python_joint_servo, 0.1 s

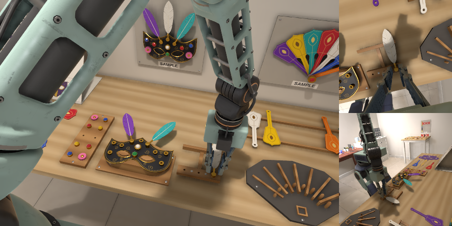R joints 39 43 1 109 -2 29 -36, 393 -290 49, -1 0 -100, -1 -100 0, 21. Torso joints 362. Camera -31 -232 615, 73 14 -67, 21 -98 3
arm.servo_j([0.686, 0.744, 0.017, 1.894, -0.032, 0.515, -0.630])
arm.gripper.move(0.021)
torso.move(0.362)

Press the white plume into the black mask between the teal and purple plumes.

arm.servo_j([0.685, 0.763, 0.017, 1.892, -0.033, 0.496, -0.630])
